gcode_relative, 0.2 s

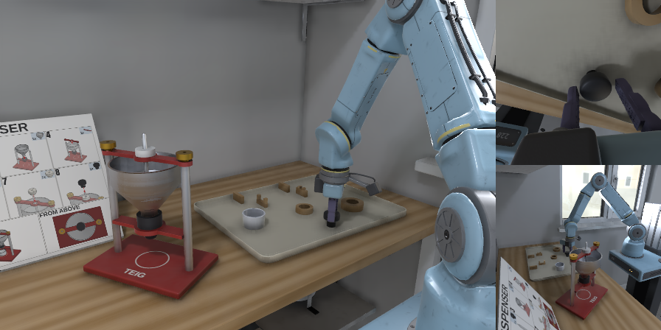R 473 -174 41, 0 1 -100, 59 -81 -1, 47. Base. Camera -119 508 441, 77 -57 -30, -59 -81 1

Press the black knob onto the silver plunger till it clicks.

G91 G1 X1.3 Y-1.9 Z-3.0 A0.0 B0.0 C0.0 S45.4
